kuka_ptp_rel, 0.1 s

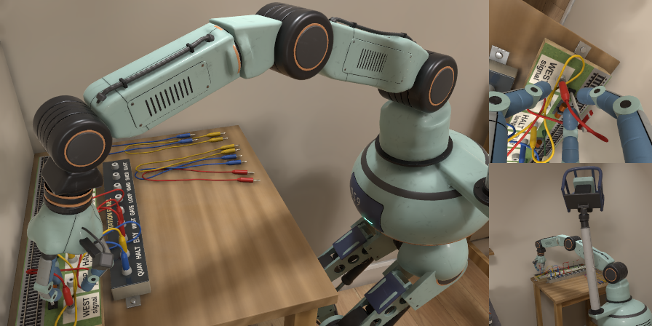R joints -20 52 42 -9 63 23, 678 224 92, 25 0 -97, 97 0 25, 29, tips 0 -33 147, 15 9 146, -15 8 147. Torso joints 193. Base. Camera 557 744 612, -24 -80 -55, -96 29 0

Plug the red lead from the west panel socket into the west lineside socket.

PTP_REL {A1 -0.53, A2 -0.25, A3 0.90, A4 -1.84, A5 -2.92, A6 1.51}
GRIP(28.7)
